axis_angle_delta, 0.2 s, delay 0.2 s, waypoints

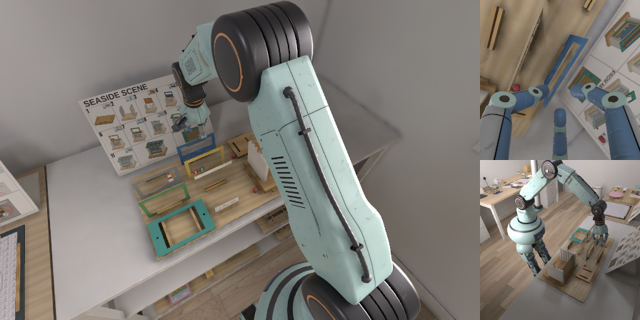R 613 17 175, 18 0 -98, 98 -1 18, 34, tips 0 -25 147, 22 12 147, -22 13 147. Base. Head -30 52. Camera 34 173 756, 53 -30 -79, -50 -87 0

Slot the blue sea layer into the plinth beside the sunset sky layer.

position: 0.6 1.2 -2.7; rotation: 0.74 -0.03 -0.67 0.6; index: 0.0 0.0 0.0; middle: 0.0 0.0 0.0
base: 0.0 0.0 0.0
head: 0.8 0.0
